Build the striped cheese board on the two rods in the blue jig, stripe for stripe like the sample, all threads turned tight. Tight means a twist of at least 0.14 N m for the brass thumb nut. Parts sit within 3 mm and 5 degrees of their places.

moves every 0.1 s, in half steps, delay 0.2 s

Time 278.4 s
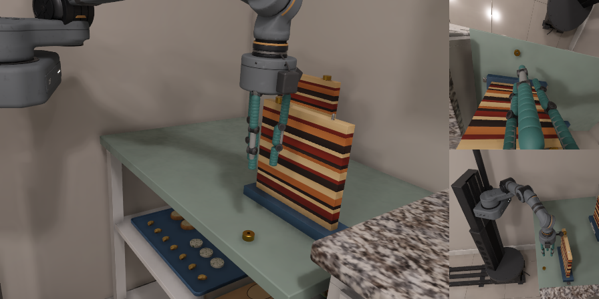C519 R521568436499600501400499498041e470483461

R492578479500480500500
R493584484
R498572492
R499552497499500497500
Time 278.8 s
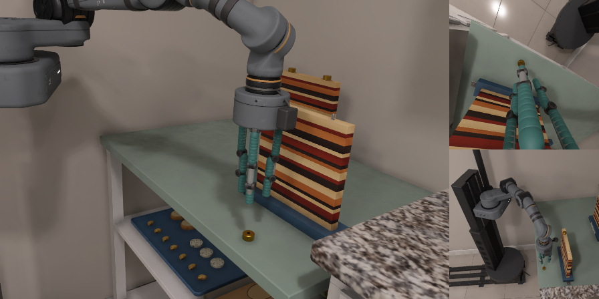C519 R519584430499600500403499474041e471491457

R500528500
hold
hold
hold
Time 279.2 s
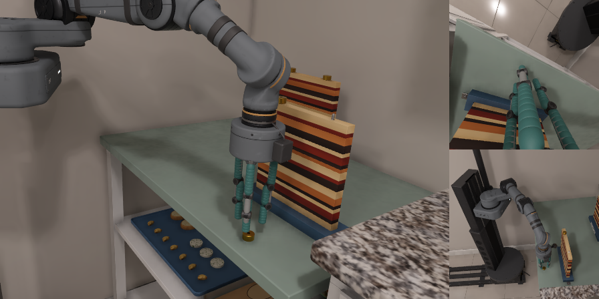C519 R518596429500600501403500474041e472499455

R501512498
R500524496
R500528496
R502524497
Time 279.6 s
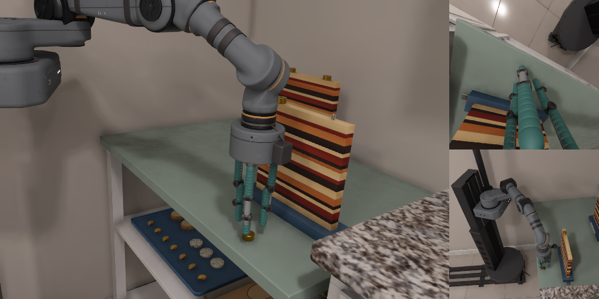C519 R519598428500600500403500474041e472500455

R500520500
R499516502
R500508500
hold
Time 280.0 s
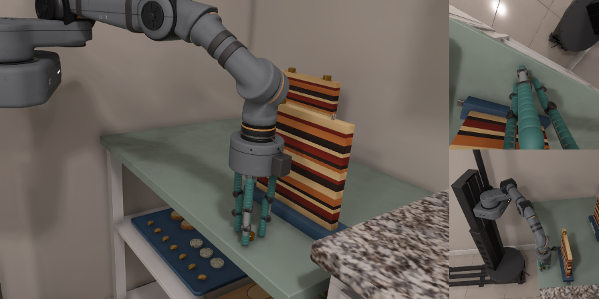C519 R519603428500600500403500474041e473503454

hold
R500500500500502500476
Re501510503
hold
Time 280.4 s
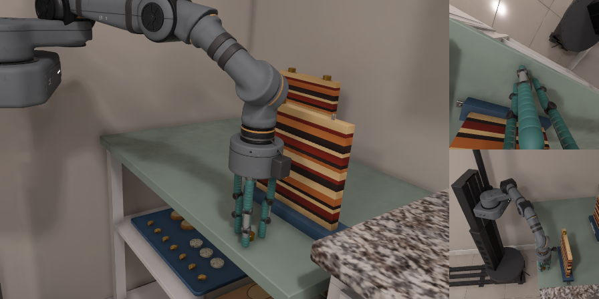C519 R519604428500600500403500474041e473504454

hold
hold
hold
hold
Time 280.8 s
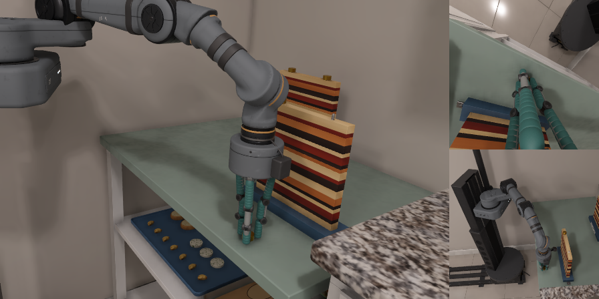C519 R519604428500600500403500475023e473505455

R500500500500500500493
R500500500500500500504
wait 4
R500496500
R500486500e499490502
R500474500e499478502
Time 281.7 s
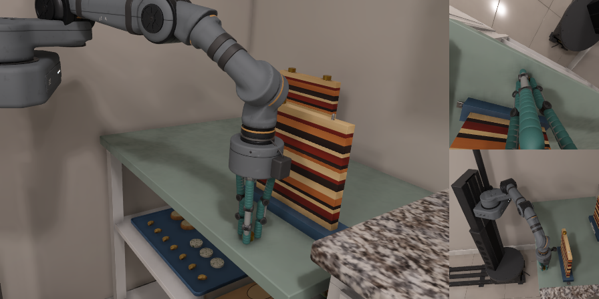C519 R519604428500600500403500475022e473505454

R500464500e499468502
R500464500e499466502
R500470500e500470500
R500472500e503470499
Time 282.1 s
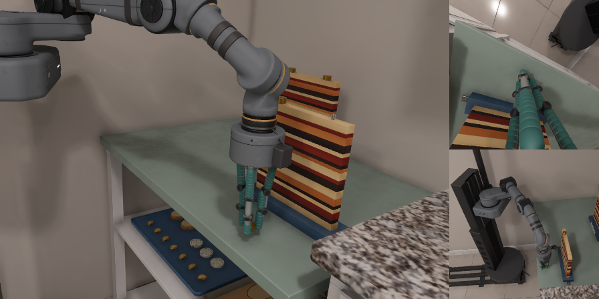C519 R519597428500600500403500475022e473500455

R500468500e500468500
R500468500e502468501
R500468500e502468501
R500468500e500468500
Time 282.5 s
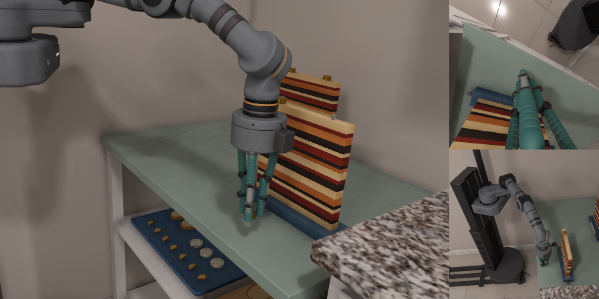C519 R519591428500600500403500475022e473493455

R500468500e499468502
R500466500e500468500
R500470500e500470500
R500472500e502470501
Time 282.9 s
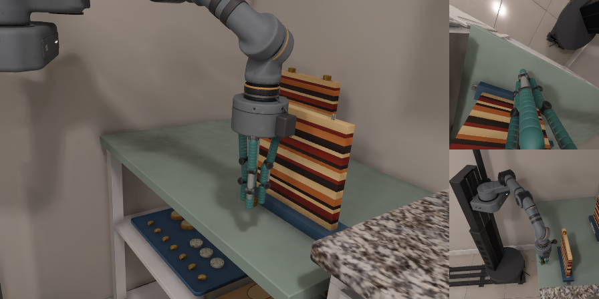C519 R519583428500600500403500475022e473486455

R500468500e500468500
R500468500e502468501
R500468500e502468501
R500468500e500468500
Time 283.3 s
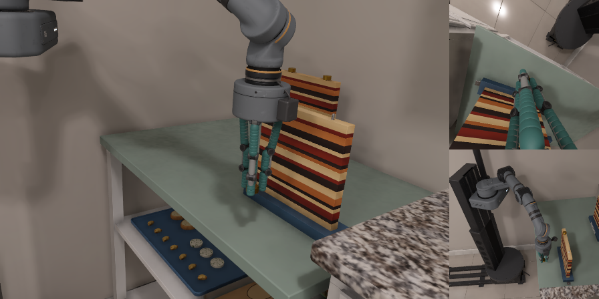C519 R519576428500600500403500475022e473479455

R500468500e502468501
R500476500e503472499
R500488500e503484499
Re500498500
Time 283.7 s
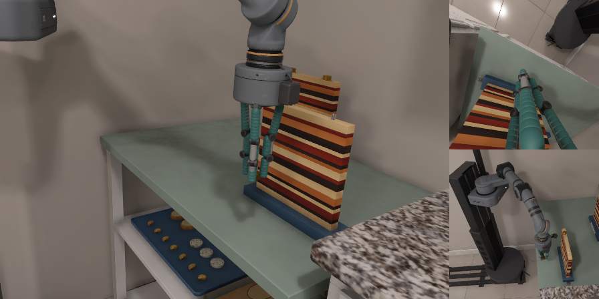C519 R519569428500600500403500475022e473472455

Re500500500
hold
hold
R502478501
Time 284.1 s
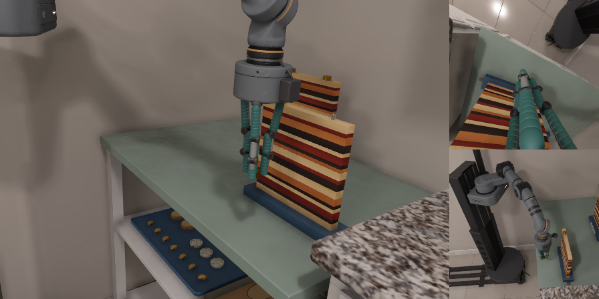C519 R519569428500600500403500475022e473470455

R506454501500498500500
R513446506500490500500
R521454508500482500500
R527462510500474500500
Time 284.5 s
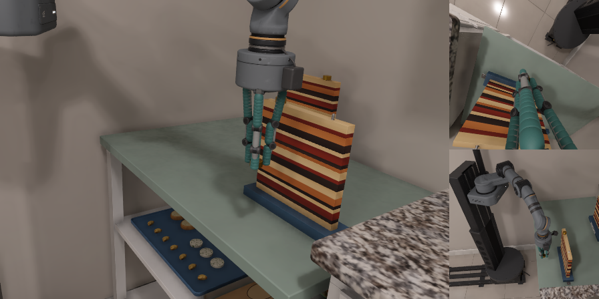C519 R520562428500600500404500473022e473467455

R529468511500468500500
R530472512499466497500
R529472511499466497500
R529470511499464497500
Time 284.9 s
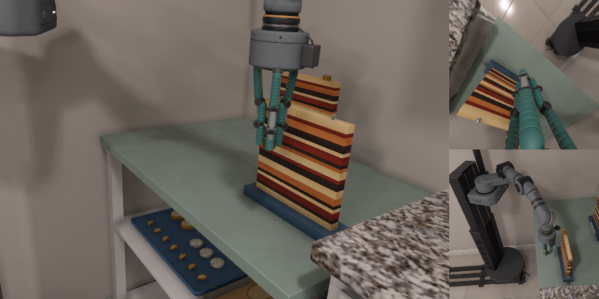C519 R526554430500600500411500454022e476461456

R530470509499464497500
R529472511498466499500
R529472511498466499500
R529472511499464497500
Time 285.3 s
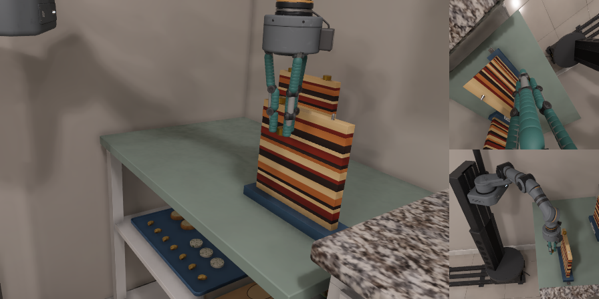C519 R532548433502600499427501431022e479457457

R529470511501464498500
R530470512499466497500
R531472510499466497500
R530474512498464499500
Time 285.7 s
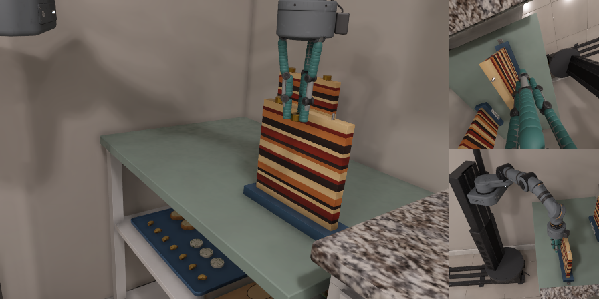C519 R538541435503600499449501414022e482454457

R530476512498464499500
R535480512498464499500
R535482512499466497500
R537486513499466497500
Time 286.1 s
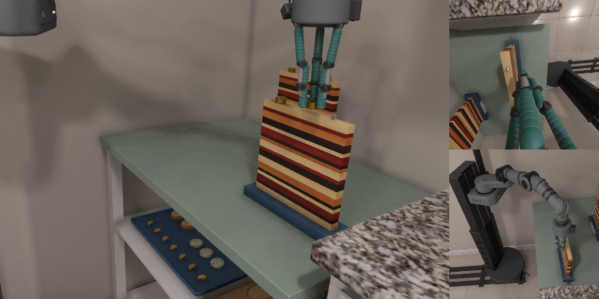C519 R545536438505600499474500403022e486452457

R538490514499466497500
R538494514498470499500
R534496509498472499500
R520498505497452498500
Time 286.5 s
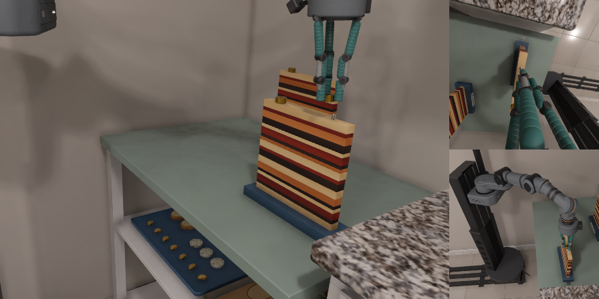C519 R553533441506600499500499400022e491454455

R507500504497428498500
R500498504496416500500
R499498502494416501500
R501500498494416501500
